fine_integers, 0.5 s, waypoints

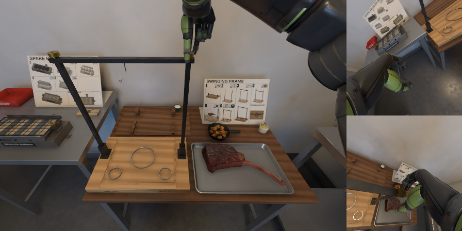R 559 -48 1298, 0 0 -100, 95 -31 0, 50, tips 11 -6 124, 22 59 123, 4 59 121, -10 38 60, -20 35 61. L 180 579 1024, -2 -1 -100, -100 -9 2, 42, tips 15 -18 124, 24 -75 125, 7 -76 125, -10 -40 66, -22 -39 60. Base. Head 0 41. Camera 106 3 1436, 76 0 -65, 0 -100 0
55870,-4802,129768,-25401,-18456,-35,4984,1101,-550,12388,2214,5949,12268,402,5917,12108,-960,3786,5986,-1998,3506,6054,18003,57950,102397,23048,-21034,-20,4211,1517,-1827,12436,2395,-7518,12538,656,-7558,12517,-1008,-4048,6603,-2157,-3885,5974,0,0,0,-11,7079

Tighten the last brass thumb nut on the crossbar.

56009,-4839,129808,-25399,-18459,-34,4054,902,-2005,11930,2009,4022,11285,518,4010,11058,-981,3781,5907,-1796,3371,6398,18087,57936,102388,23050,-21038,-33,4249,1504,-1838,12436,2418,-7490,12527,641,-7641,12512,-1017,-4011,6557,-2097,-3895,5907,-7,2,0,-17,7079
